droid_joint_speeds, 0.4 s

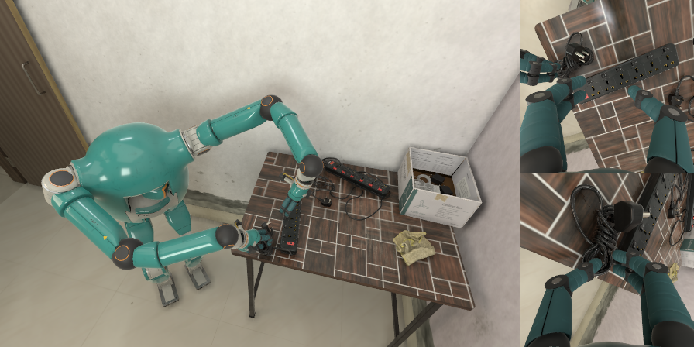R joints 104 4 -56 60 80 -64 -18, 474 304 61, -9 62 -78, 7 78 62, 15, tips 0 -16 145, 12 15 147, -12 15 147. L joints -14 125 34 86 127 -89 -55, 441 440 160, -21 -10 -97, -41 91 0, 60, tips 0 39 145, 12 -38 147, -12 -38 146. Torso joints 354. Camera 977 -9 972, -63 37 -68, 51 86 0

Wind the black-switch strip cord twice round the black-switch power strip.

[-0.02, -0.10, -0.02, -0.13, -0.02, 0.06, -0.06, 0.88, 0.000, 0.000, 0.000, 0.000, 0.000, 0.000, 0.000, 0.000, 0.000, 0.00, 0.00, 0.00, 0.00, 0.00, 0.00, 0.00, 0.52, 0.000, 0.000, 0.000, 0.000, 0.000, 0.000, 0.000, 0.000, 0.000, 0.000]
